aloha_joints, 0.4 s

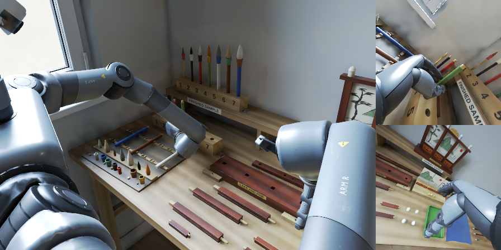R joints 40 93 -31 112 -103 63 -144, 538 -280 262, 0 0 -100, 100 0 0, 96, tips 17 -13 122, 29 106 123, 6 107 125, -18 107 121. L joints 74 44 -117 60 -148 92 43, 636 480 96, 80 60 -9, 60 -80 2, 15, tips 18 -30 123, 25 -61 124, 6 -61 124, -14 -43 56. Torso joints 650. Base. Camera 113 -542 711, 41 77 -49, 87 -49 -5
[1.294, 0.763, -2.037, 1.055, -2.583, 1.598, 0.753, 0.15, 0.018, -0.030, 0.123, 0.025, -0.061, 0.124, 0.006, -0.061, 0.124, -0.014, -0.043, 0.056, 0.694, 1.617, -0.543, 1.954, -1.796, 1.101, -2.509, 1.00, 0.017, -0.013, 0.122, 0.029, 0.106, 0.123, 0.006, 0.107, 0.125, -0.018, 0.107, 0.121, 0.650, 0.000, 0.000, 0.000]

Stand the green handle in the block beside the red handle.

[1.374, 0.872, -2.041, 1.290, -2.508, 1.632, 0.700, 0.17, 0.019, -0.030, 0.123, 0.025, -0.063, 0.124, 0.006, -0.063, 0.124, -0.014, -0.043, 0.057, 0.693, 1.618, -0.543, 1.955, -1.795, 1.100, -2.509, 1.00, 0.017, -0.013, 0.122, 0.029, 0.106, 0.124, 0.006, 0.107, 0.125, -0.018, 0.107, 0.121, 0.650, 0.000, 0.000, 0.000]
